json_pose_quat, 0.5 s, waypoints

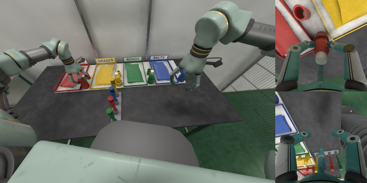R 435 -158 1059, 0 0 -100, -88 48 0, 62, tips 0 -39 146, 33 20 146, -34 19 146. L 516 485 905, 0 0 -100, 23 -97 0, 36, tips 0 27 146, 21 -13 146, -22 -13 146. Base. Head 8 52. Camera 101 12 1384, 61 9 -79, 14 -99 0
{"right": {"position": [0.435, -0.158, 1.059], "rotation": [0.001, -0.512, 0.859, 0.001], "gripper": 0.062, "thumb": [0.000, -0.039, 0.146], "index": [0.033, 0.020, 0.146], "middle": [-0.034, 0.019, 0.146]}, "left": {"position": [0.516, 0.485, 0.905], "rotation": [0.001, 0.994, 0.114, 0.001], "gripper": 0.036, "thumb": [0.000, 0.027, 0.146], "index": [0.021, -0.013, 0.146], "middle": [-0.022, -0.013, 0.146]}, "base": [0.000, 0.000, 0.000], "head": [0.141, 0.908]}

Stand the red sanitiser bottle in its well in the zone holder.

{"right": {"position": [0.435, -0.159, 1.059], "rotation": [0.002, -0.512, 0.859, 0.001], "middle": [-0.034, 0.020, 0.146]}, "left": {"position": [0.515, 0.485, 0.904], "gripper": 0.044, "thumb": [0.000, 0.032, 0.146], "index": [0.025, -0.016, 0.146], "middle": [-0.027, -0.016, 0.146]}}
